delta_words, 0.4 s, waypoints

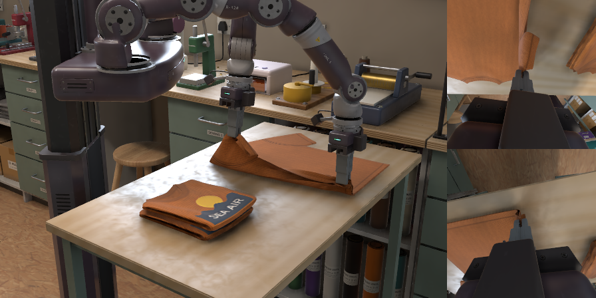R 288 534 1221, -1 100 -8, -59 -7 -80, 4. L 25 471 1392, -10 99 -13, -59 -16 -79, 3. Base. Camera 578, 0 35 94, 100 1 0

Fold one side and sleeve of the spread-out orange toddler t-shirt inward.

R right 5 away 8 tipnear 3 close 1 L right 23 down 1 away 29 tipnear 4 tipleft 3 close 3 B500500500
